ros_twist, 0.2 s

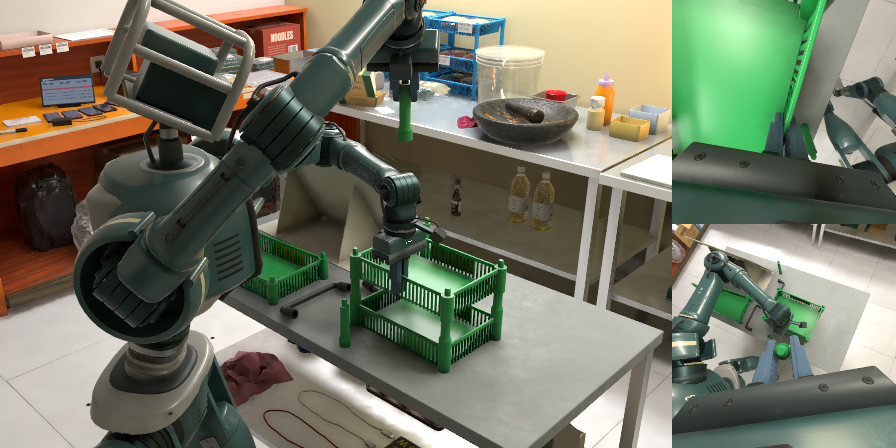R 390 137 1422, 2 57 -82, 100 -2 2, 18. L 377 268 992, 0 0 -100, -62 -78 0, 5. Base. Camera 465 -1106 1726, -14 91 -40, 99 15 -1

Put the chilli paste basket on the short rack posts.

right_twist: {linear: {x: 0.000, y: 0.000, z: 0.000}, angular: {x: 0.00, y: 0.00, z: 0.00}}
right_gripper: {position: 0.000}
left_twist: {linear: {x: -0.001, y: 0.005, z: 0.000}, angular: {x: -0.05, y: -0.01, z: 0.00}}
left_gripper: {position: 0.028}
cmd_vel: {linear: {x: 0.000, y: 0.000}, angular: {z: 0.00}}
